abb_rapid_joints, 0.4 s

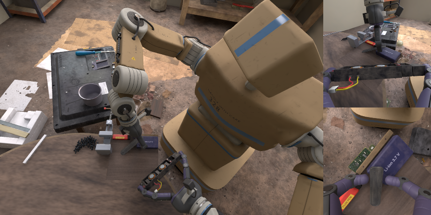R joints 144 22 -112 94 -66 35 76, 481 -148 523, -10 21 -97, 2 98 21, 28, tips 0 -23 130, 0 22 130. L joints 86 26 -40 99 -70 10 153, 492 -3 586, 1 -91 -40, -100 -1 0, 126, tips 0 88 137, 0 -85 138. Torso joints 12. Camera 624 52 1121, -45 -37 -82, -76 64 13
T_ROB_R: MoveAbsJ [143.6,22.1,-112.2,93.7,-66.2,34.6,75.5], vmax, fine, tool0;
T_ROB_R: g_MoveTo 27.9;
T_ROB_R: Set_thumb [0.0,-22.8,130.3];
T_ROB_R: Set_index [0.0,21.7,129.9];
T_ROB_L: MoveAbsJ [86.4,25.7,-40.0,98.5,-69.5,9.6,152.7], vmax, fine, tool0;
T_ROB_L: g_MoveTo 126.1;
T_ROB_L: Set_thumb [0.0,88.2,137.0];
T_ROB_L: Set_index [0.0,-84.8,137.8];
Set_torso [12.3];

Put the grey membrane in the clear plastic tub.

T_ROB_R: MoveAbsJ [143.6,22.0,-112.2,93.6,-66.3,34.7,75.5], vmax, fine, tool0;
T_ROB_R: g_MoveTo 16.1;
T_ROB_R: Set_thumb [0.0,-18.5,129.9];
T_ROB_R: Set_index [0.0,14.9,130.8];
T_ROB_L: MoveAbsJ [86.5,25.7,-40.0,98.5,-69.5,9.7,152.7], vmax, fine, tool0;
T_ROB_L: Set_thumb [0.0,53.4,148.9];
T_ROB_L: Set_index [0.0,-29.7,147.9];
